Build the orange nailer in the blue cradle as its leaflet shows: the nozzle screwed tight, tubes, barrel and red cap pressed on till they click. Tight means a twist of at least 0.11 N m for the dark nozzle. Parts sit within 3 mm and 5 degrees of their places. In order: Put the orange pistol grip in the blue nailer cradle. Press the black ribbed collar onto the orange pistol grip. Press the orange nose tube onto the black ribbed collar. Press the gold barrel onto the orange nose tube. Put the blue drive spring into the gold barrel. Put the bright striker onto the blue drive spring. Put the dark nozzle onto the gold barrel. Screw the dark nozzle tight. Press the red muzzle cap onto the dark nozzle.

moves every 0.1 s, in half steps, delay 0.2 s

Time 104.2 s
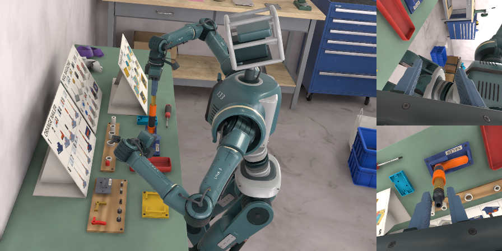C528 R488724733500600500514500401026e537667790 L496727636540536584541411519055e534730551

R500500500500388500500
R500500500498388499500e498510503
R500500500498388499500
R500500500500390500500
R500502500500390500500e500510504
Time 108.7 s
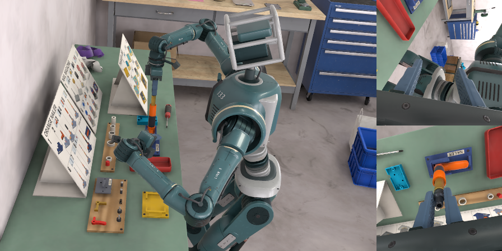C528 R488724733500600500488500401016e537667789 L496727636540536584541411519055e534730551

R500502500500612500500
R500502500500612500500e504484493
R500502500500612500500
R500502500500610500500
R500502500500610500500
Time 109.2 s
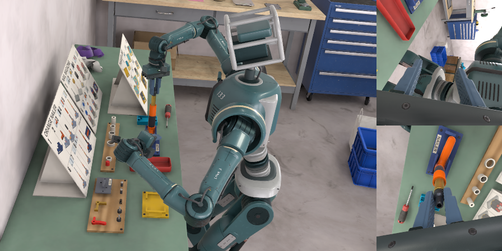C528 R488724733500600500408500460016e539662788 L496727636540536584541411519055e534730551

R500502500500612500500e504480490
R500502500501604498500
R500500500501564498500
R499500502500524500500
hold
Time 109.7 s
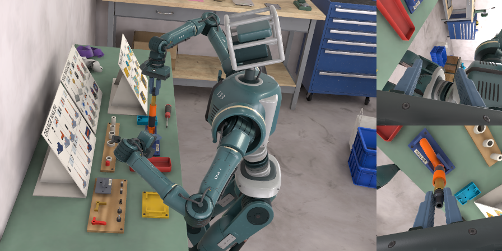C528 R488724733500600500410500544016e539659787 L496727636540536584541411519055e534730551

hold
R500500500500500500510
hold
hold
hold
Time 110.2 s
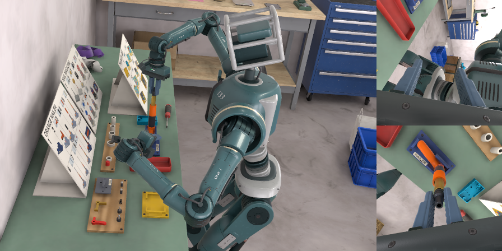C528 R488724733500600499413500549026e540659787 L496727636540536584541411519055e534730551

R500500500500496500500
R500500500500462500500
R500500500500418500500
R500500500500394500500e495512504
R500500500500390500500
